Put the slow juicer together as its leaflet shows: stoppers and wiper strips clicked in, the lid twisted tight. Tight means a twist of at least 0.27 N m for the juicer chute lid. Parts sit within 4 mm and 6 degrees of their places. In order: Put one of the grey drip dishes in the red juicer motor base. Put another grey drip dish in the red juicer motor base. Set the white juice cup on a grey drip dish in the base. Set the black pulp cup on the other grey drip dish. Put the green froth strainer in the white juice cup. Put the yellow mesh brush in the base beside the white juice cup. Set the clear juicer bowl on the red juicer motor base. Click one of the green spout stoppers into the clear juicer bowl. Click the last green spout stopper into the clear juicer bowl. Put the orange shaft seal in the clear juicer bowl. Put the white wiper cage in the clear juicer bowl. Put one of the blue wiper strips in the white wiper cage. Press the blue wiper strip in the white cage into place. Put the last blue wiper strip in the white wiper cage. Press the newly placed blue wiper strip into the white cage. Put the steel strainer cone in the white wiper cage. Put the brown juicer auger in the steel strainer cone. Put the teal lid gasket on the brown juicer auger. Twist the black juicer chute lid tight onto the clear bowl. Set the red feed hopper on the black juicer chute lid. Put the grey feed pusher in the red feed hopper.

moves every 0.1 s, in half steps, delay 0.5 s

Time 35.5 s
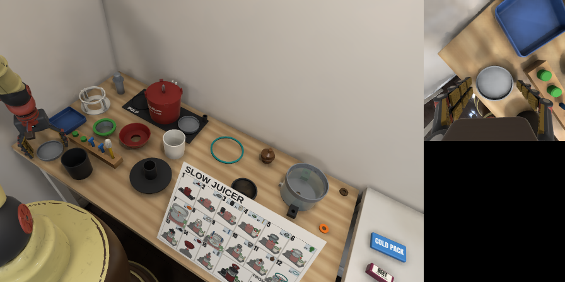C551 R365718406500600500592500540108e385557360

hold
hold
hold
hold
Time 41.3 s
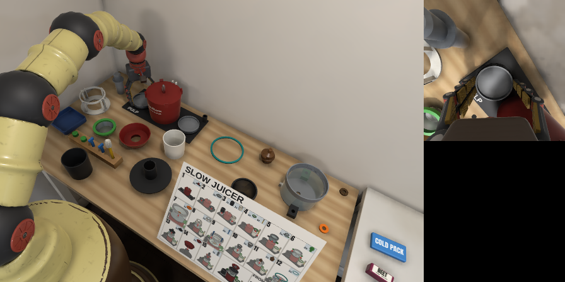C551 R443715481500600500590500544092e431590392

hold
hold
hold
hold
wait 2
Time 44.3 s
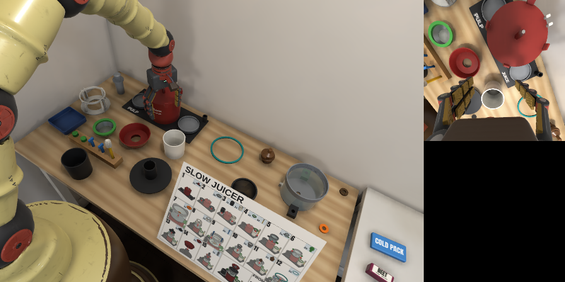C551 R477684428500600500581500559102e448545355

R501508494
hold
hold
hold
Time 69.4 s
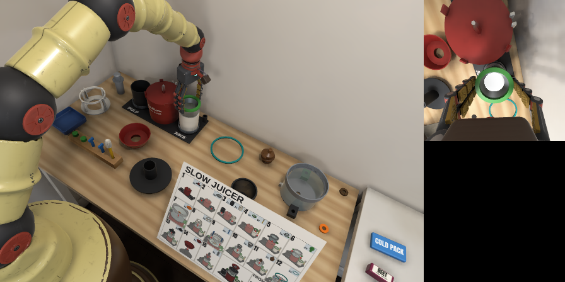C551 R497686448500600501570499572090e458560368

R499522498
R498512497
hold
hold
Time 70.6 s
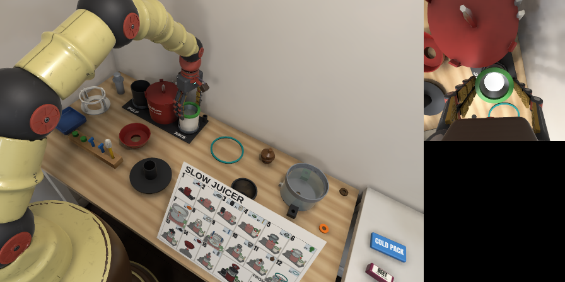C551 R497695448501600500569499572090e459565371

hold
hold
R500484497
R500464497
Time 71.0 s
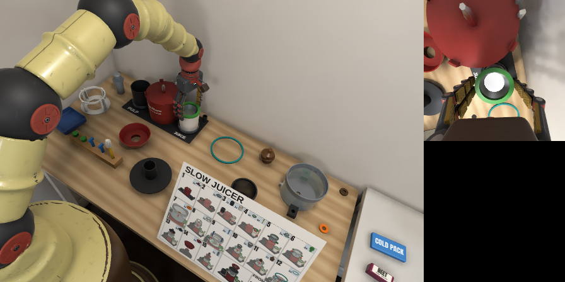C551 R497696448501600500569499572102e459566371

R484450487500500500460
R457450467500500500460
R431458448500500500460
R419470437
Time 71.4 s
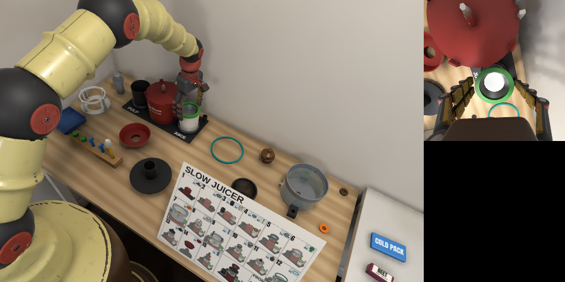C551 R497695448501600500569499572102e459565371

R412482435498500501460
R412486435498500501460
R412486435497500502460
R414486434498500504465
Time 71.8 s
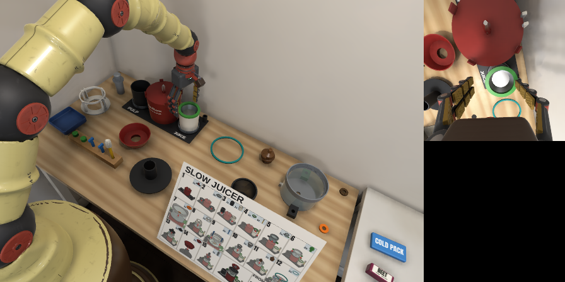C551 R489685442501600501569498572098e453554364

R413484432
R413484432
R414484434
R414486434
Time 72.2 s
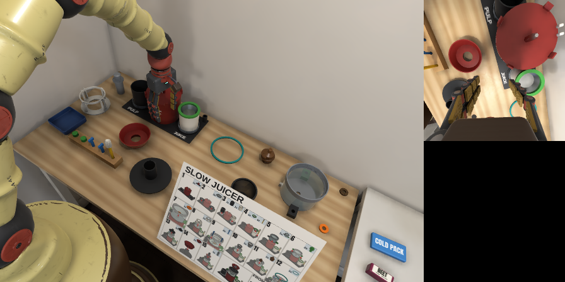C551 R470682428502600501569498572064e442542355

R415486435
R419486437
R431490448
R450500460
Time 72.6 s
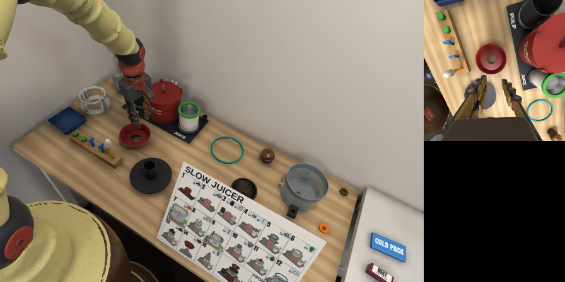C551 R450680414501600501569499572038e432534344

R471508476
R487510489
R497506495
hold
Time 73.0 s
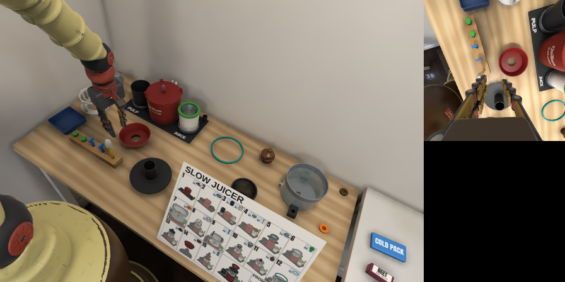C551 R433678401501600501569499572038e424528334

hold
hold
hold
R498514494
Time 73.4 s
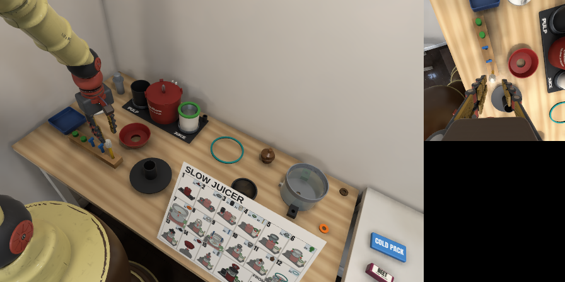C551 R429680399500600500569500572038e422528334

R493532490
R494540492
R498536497
R500526497
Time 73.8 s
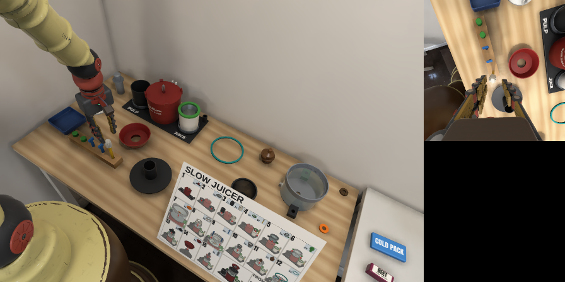C551 R428680398500600500569500572038e422528334

R501514494
hold
R500498497
hold
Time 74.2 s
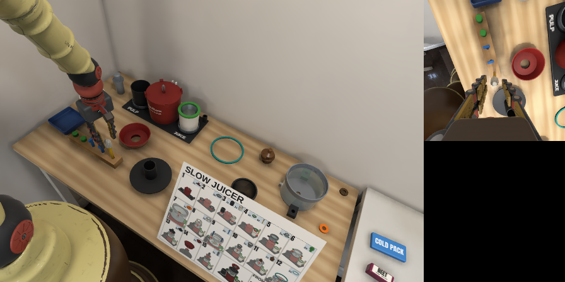C551 R427688398500600500569500572038e422532339

R502498499500500500472
hold
hold
R500496497
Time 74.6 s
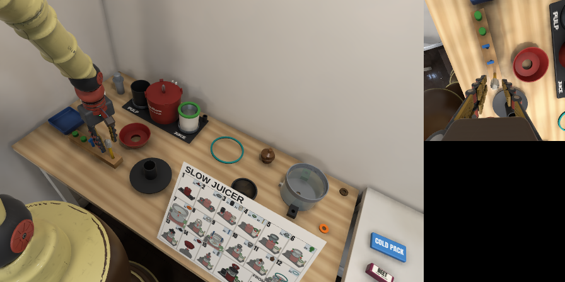C551 R427690397500600500569500572038e422533341

hold
hold
hold
hold
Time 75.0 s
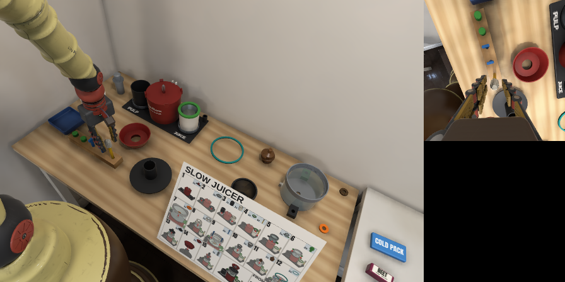C551 R427690398500600500569500572036e423533341

hold
hold
hold
hold
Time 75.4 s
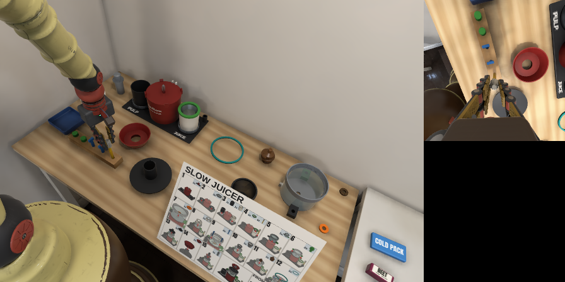C551 R427690397500600500569500572020e422533341

R500476497
R502454499
R511430505
R525420512
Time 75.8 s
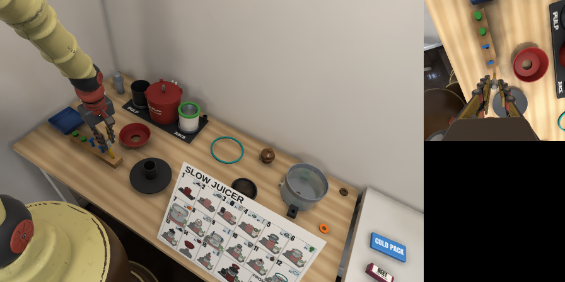C551 R427690397500600500569500572020e422533341

R552432532
R575456550
R589472560
R590474561
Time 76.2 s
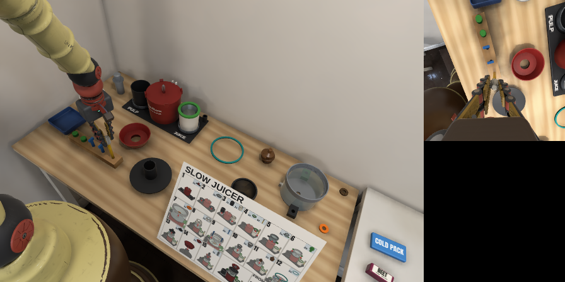C551 R428682398500600500569500572020e422529335

R589474557
R588472555
R588472555
R589474557
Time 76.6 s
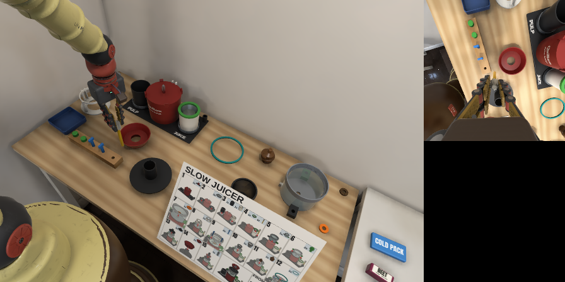C551 R442671408499600500569501572020e428528336

R590474559
R588476558
R588476558504500499500
R589480557
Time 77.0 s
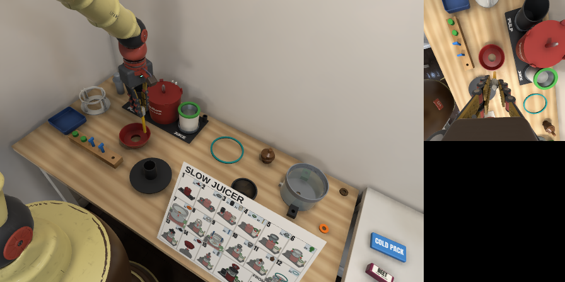C551 R461665420499600499569501572020e436531343

R589486557
R590492559
R592494560
R588498558
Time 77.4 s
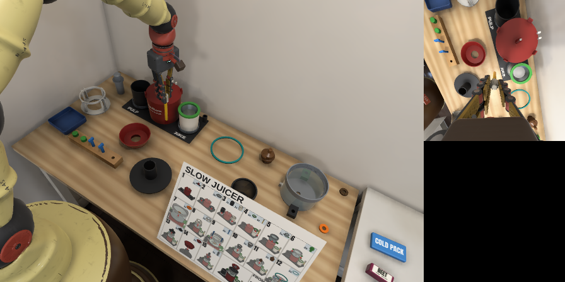C551 R481661434499600500569501572020e445537351

R580510551
R566528541
R539554524
R513572508
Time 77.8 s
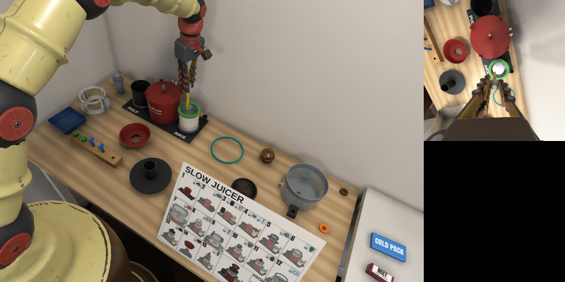C551 R501659447499600500569500572020e456548361

R499566498
R497546495
R497526495
R498514497
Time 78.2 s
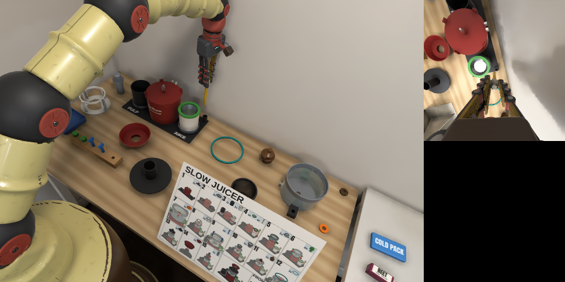C551 R515665457499600500569501572020e465563369

hold
R498500497
R498498497
hold
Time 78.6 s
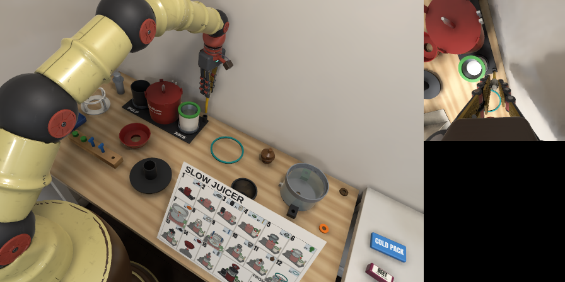C551 R515677457500600501569499572020e466567371

hold
hold
hold
hold
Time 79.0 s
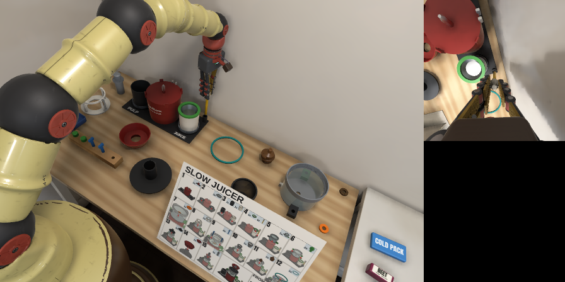C551 R515678456500600501569499572020e466568371

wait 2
R499496498
R499500498
R497510500497500500500
R496516498
R496516498
R499508498
R498506497
R499504498
hold
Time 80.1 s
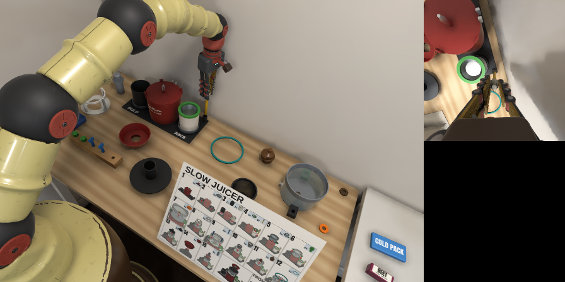C551 R515680457500600500569500572020e466570373

hold
hold
R499496496
R499502496
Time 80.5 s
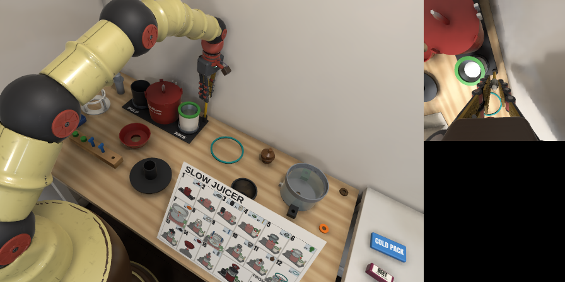C551 R515683457500600500569500572020e466571373

R498512497
R499518498
R499518498
R500512497
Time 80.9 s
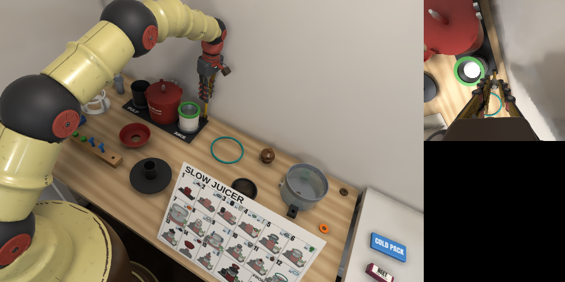C551 R515683457500600500569500572020e466571373

R500506497
R499502498500500500514
hold
hold
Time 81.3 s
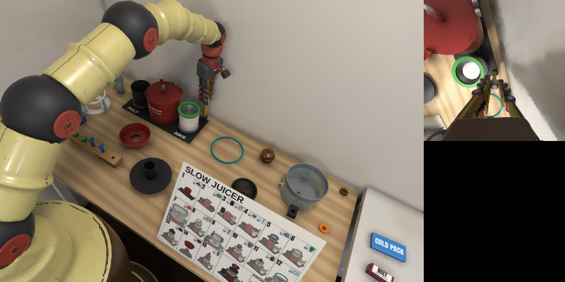C551 R515687457500600500569500572020e467573374

hold
R499496496
hold
R499486498
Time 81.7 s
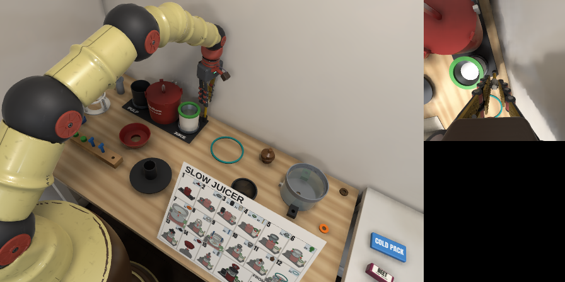C551 R515688457500600499569500572021e467574374

R499470498
R509454491500498500489
R529446475500492500500
R550456457500484500500
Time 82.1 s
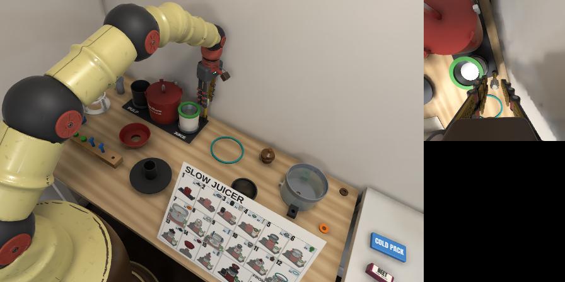C551 R515689457500600499569500572034e467574374

R570480443501478502500
R580500436501474502500
R584506436500474500500
R583504434499474498500
